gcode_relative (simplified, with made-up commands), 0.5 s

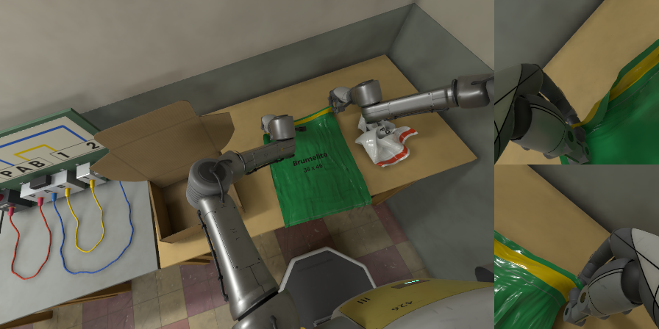R 771 -257 851, 0 0 -100, 100 5 0, 0, tips 20 50 121, 19 59 124, 7 48 68, -11 47 60. L 753 49 851, 1 16 -99, -100 5 0, 0, tips 19 -46 121, 19 -58 124, 7 -48 68, -12 -47 60. Base. Camera 249 205 1693, 43 -2 -90, -30 -95 -12

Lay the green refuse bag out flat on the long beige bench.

T1 G91 G1 X35.6 Y2.8 Z-10.5
T1 M100 (thumb) -5.3 -30.4 15.2
T1 M100 (index) -6.3 26.7 17.4
T1 M100 (middle) 0.0 -0.1 4.0
T1 M100 (ring) 0.0 -3.1 6.0
T2 G91 G1 X15.3 Y-3.5 Z-9.9 A0.0 B0.2 C-0.1 S0.2
T2 M100 (thumb) -4.0 29.0 13.1
T2 M100 (index) -6.1 -26.4 16.5
T2 M100 (middle) 0.0 -0.5 3.5
T2 M100 (ring) 0.5 0.3 4.9
